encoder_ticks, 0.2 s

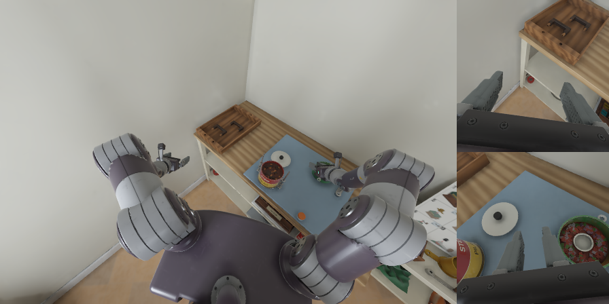R joints 30 32 47 81 114 38 24, 542 -323 949, 71 23 -66, 31 -95 0, 32. L joints 53 -14 88 88 -65 -42 -160, 380 388 987, 78 3 -62, 3 -100 -1, 94. Torso joints 787. Base. Camera 12 18 1653, 57 15 -81, 26 -97 0
2390,2415,2584,2967,3344,2478,2323,32,2652,1892,3050,3047,1306,1572,227,94,787,0,0,2048

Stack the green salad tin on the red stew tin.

2404,2417,2619,2934,3464,2456,2281,32,2652,1892,3050,3047,1306,1572,227,94,787,0,0,2048
